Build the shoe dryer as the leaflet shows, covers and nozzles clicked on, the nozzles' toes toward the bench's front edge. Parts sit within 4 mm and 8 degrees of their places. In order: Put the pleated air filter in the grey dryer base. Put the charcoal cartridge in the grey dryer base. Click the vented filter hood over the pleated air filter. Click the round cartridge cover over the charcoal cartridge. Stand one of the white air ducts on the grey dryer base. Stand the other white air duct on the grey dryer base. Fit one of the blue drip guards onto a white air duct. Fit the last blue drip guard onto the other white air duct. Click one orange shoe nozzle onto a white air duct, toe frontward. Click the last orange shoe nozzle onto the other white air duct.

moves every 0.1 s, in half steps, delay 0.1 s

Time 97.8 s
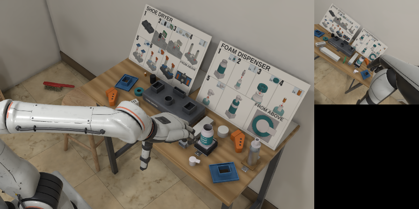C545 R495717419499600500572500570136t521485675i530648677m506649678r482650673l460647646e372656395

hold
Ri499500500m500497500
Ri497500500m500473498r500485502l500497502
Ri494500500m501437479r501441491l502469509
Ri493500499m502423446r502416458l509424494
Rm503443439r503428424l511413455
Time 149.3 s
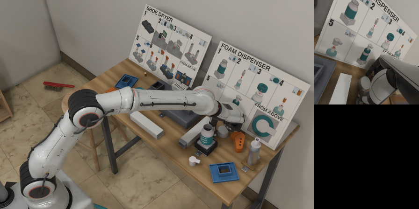C545 R559781491500600500590500543035t521527676i522606678m509562605r486557594l470555585e436691439

hold
Rt500506500i499495500
Rt500512500i499489500
Rt500512500i500488500
Rt501500500i500499500
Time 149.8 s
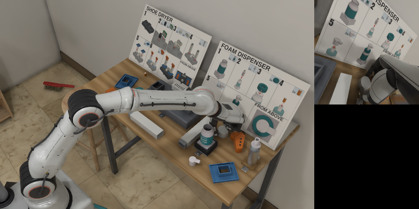C545 R559781491500600500590500543024t521535677i521599678m509561605r486557594l470555585e436691439

Rt501504499i501494499m500500499r500500498l500500498
Rt501513496i502486496m500500496r500500496l501500496
Rt501522494i503479494m500499495r500500496l501501496
Rt501521495m500500495r500500496l501501496
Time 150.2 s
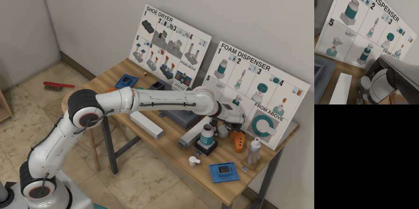C545 R559781491500600500590500543023t522536676i522597678m509562603r486557591l470555582e436691439

Rt501522495i503479495m500500495r500500496l501501496
Rm500500495r500500496
Rm500500496r500501496l501501497
Rt501521495m500500496r500501496l500501497
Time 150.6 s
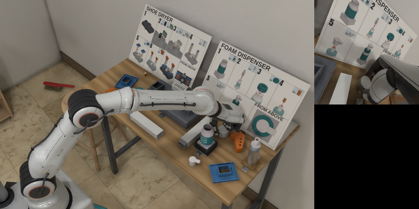C545 R559781491500600500590500543022t522537676i522598678m509561596r486557586l470556578e436691439

Rm500500496r500501496l500501497
R498496500m500500496r499501496l500501497
R498488500
R496474499m500502498r499502498l500501498
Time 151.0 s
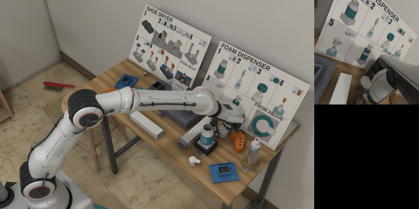C545 R558781491500600500590500543022t522537676i522598678m509561591r486558582l470558574e436691439

R493458503500502500500
R484444510500508500500
R471432518500514500500m500501499r500502499l500501499
R456430526500520500500
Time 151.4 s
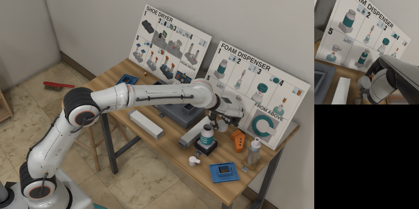C545 R556771492500600500592500539023t522537676i522598678m509563590r486560580l469559573e433689439

R440434535500524500500
R431444542498524502500
R424452547498526502500
R422462549498526502500
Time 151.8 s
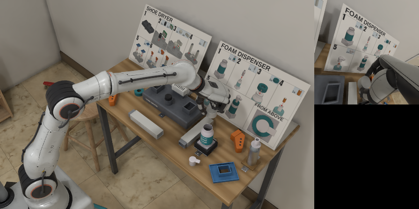C545 R543758500500600501598499522023t522537676i522598678m509564589r486561580l469560572e422682440

R417470552498526502500
R417476552498526502500
R415484552498524502500
R415490552500524502500
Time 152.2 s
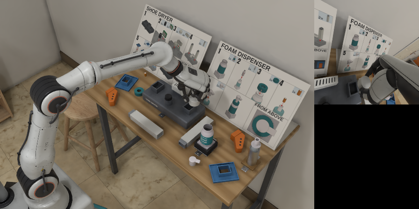C545 R526752511501600501600499502023t522537676i522598678m509564589r486561580l469560572e412678441

R415496552500526502500
R420504548497524504500
R428510544497522504500
R446514532499518504500
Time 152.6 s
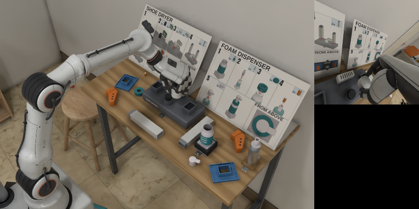C545 R508752522501600500599499483023t522537676i522598678m509564589r486561580l469560572e406677444

R464512521499510504500
R480510509498506502500
R491504503500502502500
hold
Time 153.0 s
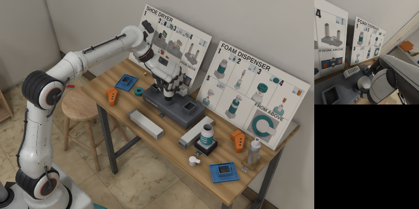C545 R501754526501600500597499475023t522537676i522598678m509564589r486561580l469560572e405678448

hold
hold
hold
R501498496
hold
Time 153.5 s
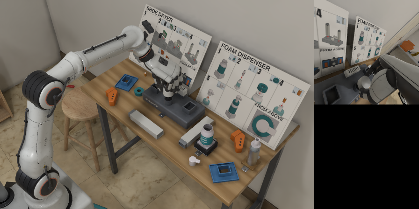C545 R501754526500600500597500476023t522537676i522598678m509564589r486561580l469560572e405678448

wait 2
R498500498t503530491i504470490
R498504498t503532490i504468489
R498508498t503533490i504466489
R498510498
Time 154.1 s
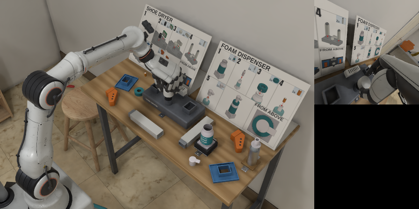C545 R501755526500600500597500476022t522537676i522597678m509564589r486561580l469560572e405678448

R498510498
R498510498
R498510498
R498508498
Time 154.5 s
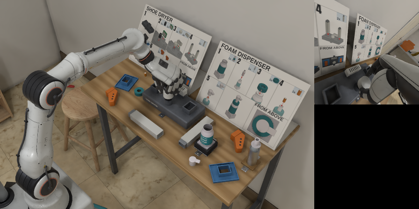C545 R501757526500600500597500476022t522536676i521597678m509564589r486561580l469560572e405678448

R498508498
R498508498
R500510498
R500510498t502534489
